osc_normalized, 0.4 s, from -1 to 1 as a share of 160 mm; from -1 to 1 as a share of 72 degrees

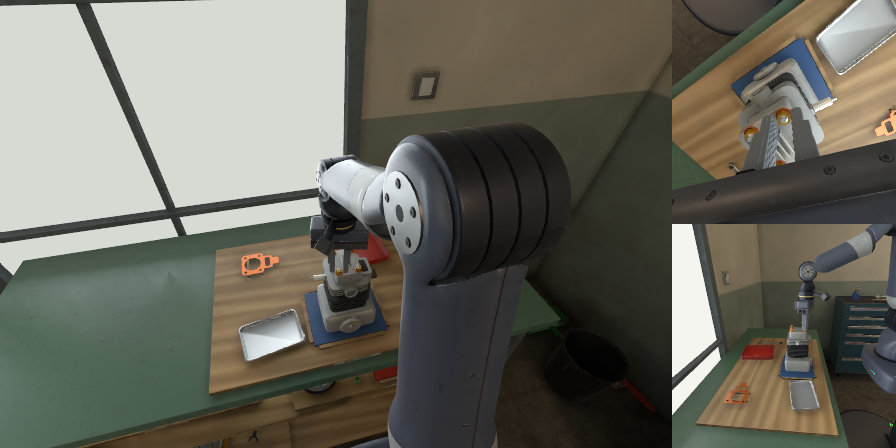R 467 17 240, -1 0 -100, 27 96 0, 18. Base. Camera 23 133 757, 73 -18 -65, -24 -97 0

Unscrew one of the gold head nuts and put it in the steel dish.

[0.002, 0.004, -0.037, -0.010, 0.002, -0.696, 0.67, 0.000, 0.000, 0.000]
